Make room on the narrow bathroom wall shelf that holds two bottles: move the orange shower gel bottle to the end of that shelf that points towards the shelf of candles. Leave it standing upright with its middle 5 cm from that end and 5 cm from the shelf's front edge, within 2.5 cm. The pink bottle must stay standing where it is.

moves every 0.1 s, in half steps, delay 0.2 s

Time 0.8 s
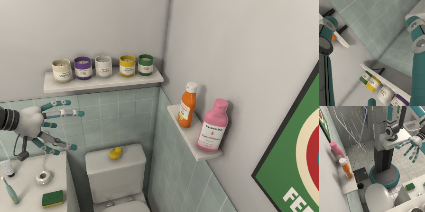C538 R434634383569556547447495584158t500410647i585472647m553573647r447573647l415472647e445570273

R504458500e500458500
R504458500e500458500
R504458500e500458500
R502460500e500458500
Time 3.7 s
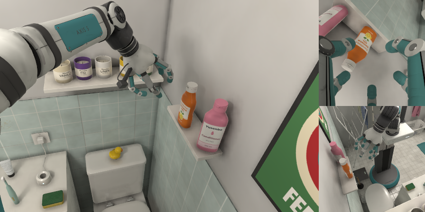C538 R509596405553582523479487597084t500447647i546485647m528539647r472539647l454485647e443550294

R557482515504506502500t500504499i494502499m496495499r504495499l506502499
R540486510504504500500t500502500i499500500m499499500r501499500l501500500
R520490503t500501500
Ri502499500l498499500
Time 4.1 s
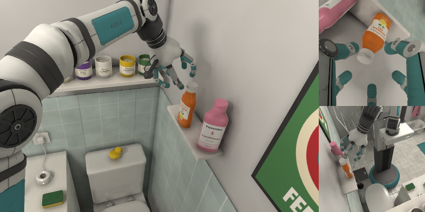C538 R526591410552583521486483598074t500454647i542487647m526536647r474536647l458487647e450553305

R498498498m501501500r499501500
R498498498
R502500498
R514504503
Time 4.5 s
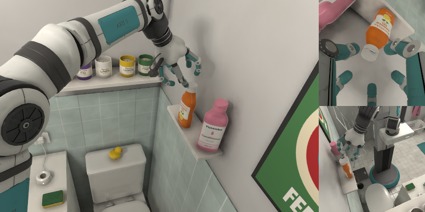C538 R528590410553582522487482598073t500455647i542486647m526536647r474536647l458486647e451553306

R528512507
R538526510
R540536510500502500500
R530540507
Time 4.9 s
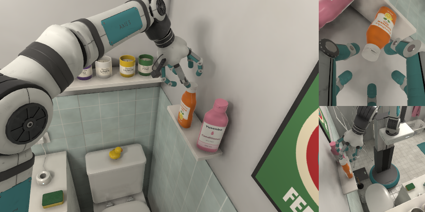C538 R531592411553582522487482598074t500455647i543486647m526536647r474536647l457486647e452554308

R516538505
R506530500
R500522496
hold
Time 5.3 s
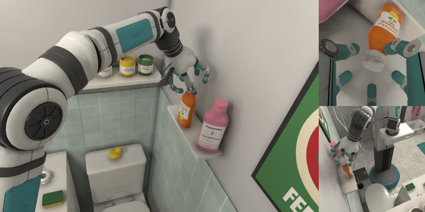C538 R538600414553582521488482598074t500455647i543486647m526536647r474536647l457486647e455556311

hold
hold
hold
hold
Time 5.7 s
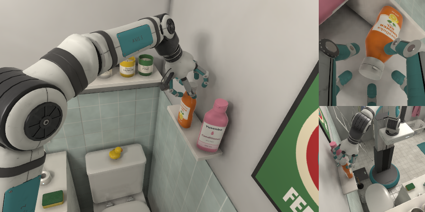C538 R538603414553582521488482598074t500455647i543486647m526536647r474536647l457486647e455556311

hold
R498498496
hold
R500496496
R500498496
hold
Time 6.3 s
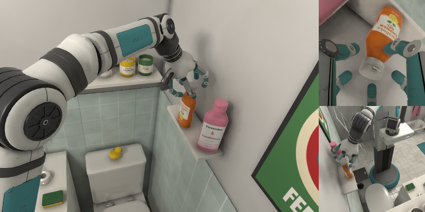C538 R538603413553582521488482598074t500455647i543486647m526536647r474536647l457486647e455556311

Rt500502500i498501500m499498500r501498500l502501500
Rt500506500i495502500m497495500r503495500l505502500
hold
Rt500506500i495501500m496496500r504496500l505501500
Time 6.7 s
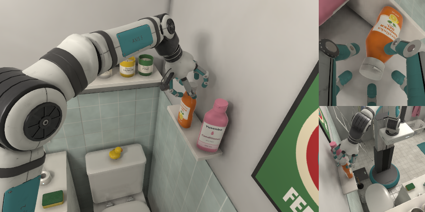C538 R538603413553582521488482598073t500456647i543486647m526536647r474536647l457486647e455556311

Rt500506500i495501500m496495500r504495500l505501500
Rt500506500i495501500l505501500
Rt500506500i495502500m497495500r503495500l505502500
Rt500506500i495502500m497495500r503495500l505502500
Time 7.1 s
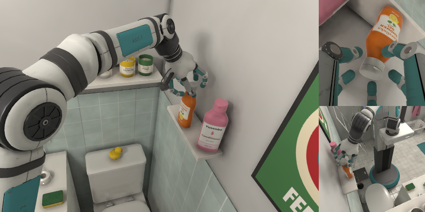C538 R538603413553582521488482598059t500463647i537488647m522531647r478531647l463488647e455556311

Rt500505500i495502500m497495500r503495500l505502500
Rt500505500i495502500m496495500r504495500l505502500
Rt500505500i495502500m496495500r501499500l505502500
Rt500505500i495502500m496495500l505502500
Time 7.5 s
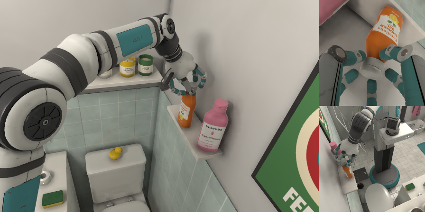C538 R538603413553582521488482598046t500470647i531490647m519526647r481526647l469490647e455556311

Rt500500499i499500499m496495499l501500499
Rt500503498i495501498m497495497r505493497l505501498
Rt500508496i490503495m494491494r509488494l511503495
Rt500512495i484505493m491487492r511485492l517505492
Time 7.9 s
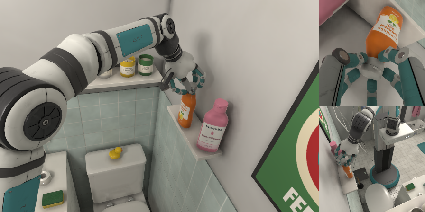C538 R538603413553582521488482598039t500474647i528492647m515521648r482525648l472492647e455556311

Rt500512495
Rr509486493
R500496496r508486493l515505493
R500490496
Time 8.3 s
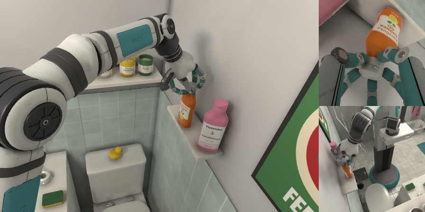C538 R538603413553582521488482598036t500475646i527491646m515520646r484523646l473491646e455556311

R498482496
R498476498
R498474498
R498482496
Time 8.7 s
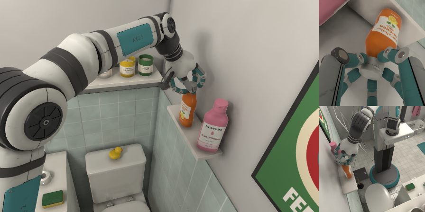C538 R538602413553582521488482598036t500475646i527492646m515520646r484523646l474491646e455556311

R498490496
hold
hold
R497496512
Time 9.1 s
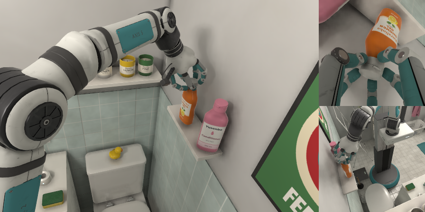C538 R538599413553582521488482598036t500475646i527492646m515520646r484523646l474491646e455556311

R497494530
R496496548i484505493m492488493r507486493l515506493
R497498556500500502500
R495500558
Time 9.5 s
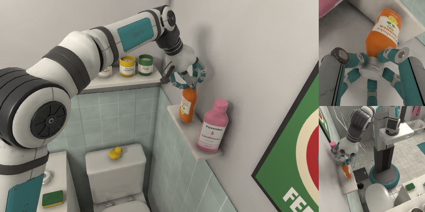C538 R538598416553582521488482598036t500475646i527491646m515520646r484523646l474491646e456557314

R495502554500500502500
R496510540
R497516524
R498516508500498500500
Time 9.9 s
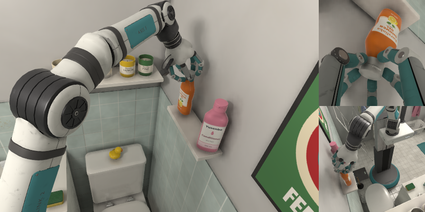C538 R537599429552583521489483598035t500475646i527492647m515520646r484522646l474491646e460564326

R498508498r506486494
R498504494
hold
hold
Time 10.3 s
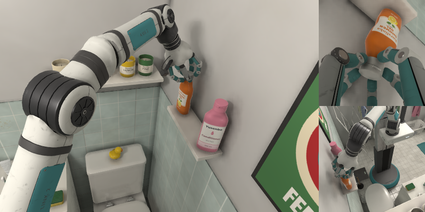C538 R537603433551583521488483598035t500475646i527491647m515520646r484522646l474491646e461566329

hold
R498498498t500506498i492502497m496494497r503493497l508503497
Rt500499500i500500501m500499500r500499500l501500500
Ri501500500m500501500r500501500l499500500
Rm500501500
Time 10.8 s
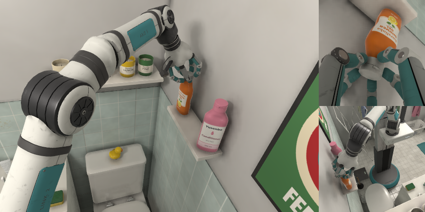C538 R537603433551583521488483598036t500475647i527492647m515520646r484522647l473491646e461566329

Rt500500499i501500499m501501499r500500499l500500499
Rt500499500r499500500l499500500
Rt500494500i505498500m503504500r497503500l496498500
Rt500490500i507497500m506507500r494507500l492497500
Rt500489500i509497500m507509501r493509500l490497500
Rt500489500i510496500m507510500r493509500l489497500
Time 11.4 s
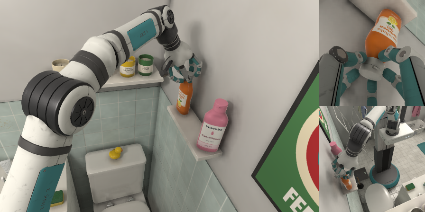C538 R537603433551583521488483598041t500473646i529491647m516522646r483524647l471491647e461566329

Rt500491500i509497500m506509500r495507500l491497500
Ri505498500r498504500l495498500
Rm502503500r499501500
hold
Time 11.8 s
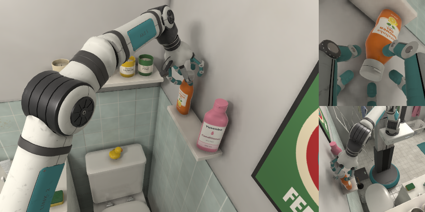C538 R537603433551583521488483598069t500458647i541487647m524533646r474535647l459487647e461566329

R498488494
R496472494
R486456489
R471446485
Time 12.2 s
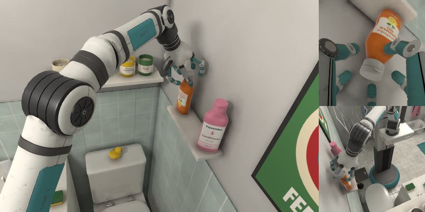C538 R537602433551583521488483598074t500455647i543486647m526536646r473536647l457486647e461566329

R449444476
R427450467
R416462460
R416472460
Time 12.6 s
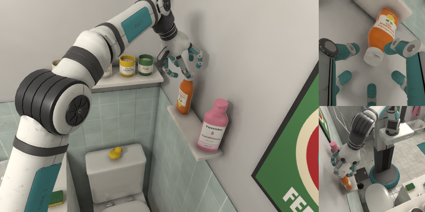C538 R532593431551583521488483598074t500455646i543486647m526536646r473536647l457486647e459564326

R427480467
R441486473
R463492480
hold
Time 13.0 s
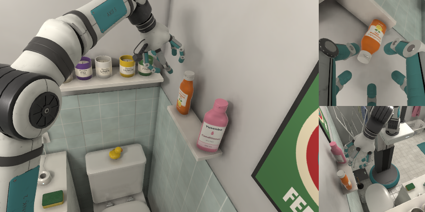C538 R516587424552583521488483598074t500455646i543486647m526536646r473536647l457486647e450557316

hold
hold
hold
hold
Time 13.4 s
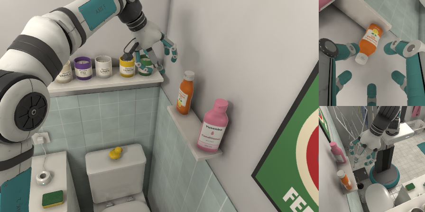C538 R509585421552583521488483598074t500455646i543486647m526536646r473536647l457486647e448555313

hold
hold
hold
hold
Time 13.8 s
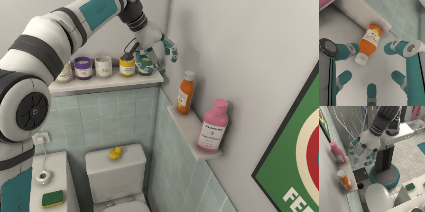C538 R509586422551583521488483598074t500455646i543486647m526536646r473536647l457486647e448555313

hold
hold
hold
hold
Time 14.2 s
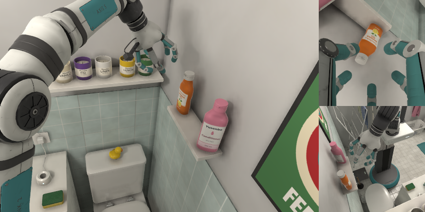C538 R510586422551583521488483598074t500455646i543486647m526536646r473536647l457486647e448555313

done
